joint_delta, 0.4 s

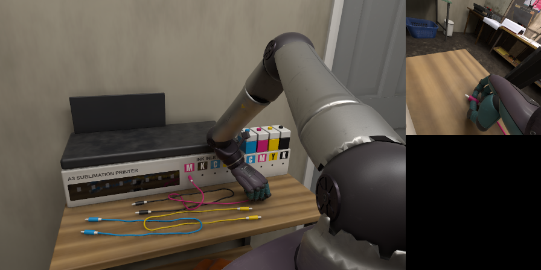R joints 27 71 21 70 129 -78 -1, 510 -239 800, 8 -23 -97, -95 -32 0, 0, tips 17 35 105, 19 56 107, 7 44 63, -10 42 56, -22 41 51. Torso joints 725. Base. Camera -62 277 1296, 82 -45 -35, -48 -88 2

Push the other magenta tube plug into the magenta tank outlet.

R519412514564468501428500t502514492i503486491m500500500r500500500l500500500
